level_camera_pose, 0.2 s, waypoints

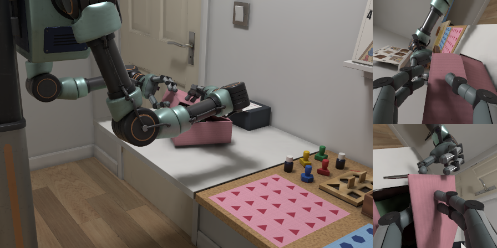R 25 423 1340, -54 33 78, 29 -79 54, 6, tips 0 -15 145, 12 6 144, -12 10 145. L -46 414 1368, 66 8 -75, -29 94 -15, 34, tips 0 26 145, 12 -25 146, -12 -25 147. Base. Camera 561, 1 35 94, 100 -3 0
R506606585446533578529421554006t500500500i500500500m500500500 L489603592566508425471594485034t500500500i500500500m500500500 B500500500

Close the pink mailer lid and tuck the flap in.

R506606585446533577530422555000t500519490i500495498m500485494 L491604592566508425471595484035t500502501
